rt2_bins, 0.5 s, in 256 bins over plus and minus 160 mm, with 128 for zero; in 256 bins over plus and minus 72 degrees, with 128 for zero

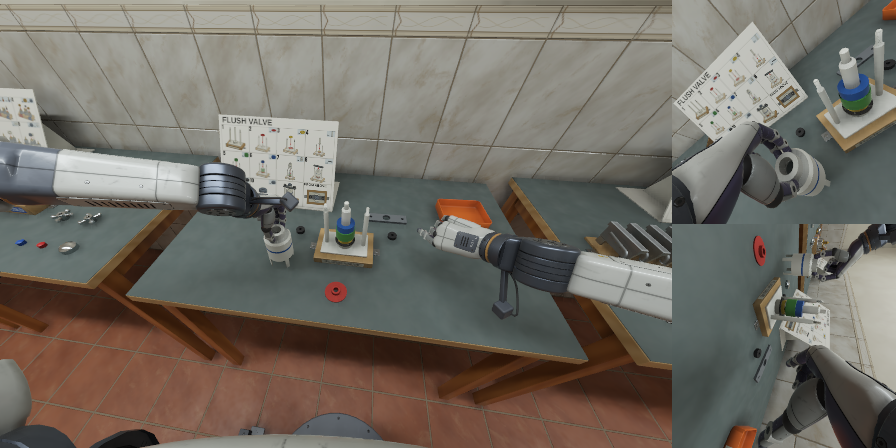R 526 -243 122, 78 -18 -60, 25 97 3, 70, tips 15 -12 123, 15 102 125, 6 43 75, -10 40 66, -22 39 59. L 512 178 134, -1 0 -100, -100 8 1, 35, tips 15 -20 124, 24 -70 126, 6 -70 125, -10 -43 56, -22 -41 51. Base. Head 3 45. Camera 132 5 542, 71 4 -70, 6 -100 0

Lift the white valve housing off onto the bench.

0 128 128 128 128 128 128 70 128 128 128 128 128 128 128 128 128 128 128 128 128 128 128 128 129 119 128 128 128 149 127 143 130 129 119 129 128 122 129 128 128 128 128 128 128 128 128 128 128 128
